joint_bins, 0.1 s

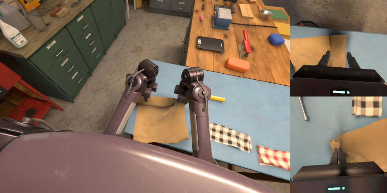R joints 11 -8 -15 101 -14 -112 -61, 477 -77 951, 4 0 -100, -100 0 -4, 4. L joints 7 -7 -14 108 -15 -114 -63, 455 98 961, 5 0 -100, 100 0 5, 55. Torso joints 821. Base. Camera 121 19 1517, 50 14 -86, 27 -96 0

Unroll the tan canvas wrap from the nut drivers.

127 129 128 127 128 131 128 0 128 128 128 128 128 128 128 127 128 128 128 128
